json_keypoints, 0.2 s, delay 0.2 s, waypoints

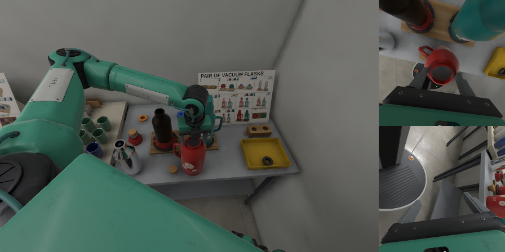R 218 -59 -6, -5 73 -68, 32 65 69, 110. L 448 183 213, -1 0 -100, 56 -83 0, 72. Base. Head 27 50. Camera 122 36 733, 57 29 -77, 45 -89 0
{"right": {"points": [223.6, -147.5, 75.6, 197.1, -101.8, -50.2, 239.0, -17.0, 38.9]}, "left": {"points": [448.3, 182.8, 333.2, 473.4, 144.8, 213.0, 421.9, 221.2, 213.4]}, "base": [0.0, 0.0, 0.000], "head": [0.470, 0.872]}

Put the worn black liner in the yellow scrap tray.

{"right": {"points": [223.8, -147.9, 75.6, 197.6, -102.4, -50.4, 238.3, -17.2, 39.0]}, "left": {"points": [455.5, 207.1, 366.1, 477.7, 174.1, 246.0, 432.4, 240.2, 246.2]}}
